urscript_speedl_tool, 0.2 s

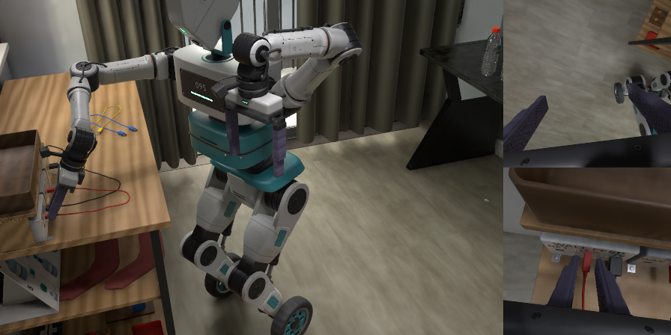R -633 939 1315, -48 86 -13, -27 0 96, 26. L -16 630 1057, 0 100 0, -71 0 71, 128. Base. Camera 991, -2 52 85, 100 4 0

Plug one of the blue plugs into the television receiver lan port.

speedl(in_tool([-0.008, -0.005, -0.113, 0.00, 0.00, 0.00]), a=5) # right
rq_move(203) # right
speedl(in_tool([0.000, 0.000, 0.000, 0.00, 0.00, 0.00]), a=5) # left
rq_move(0) # left
set_base([0.000, 0.000, 0.00])
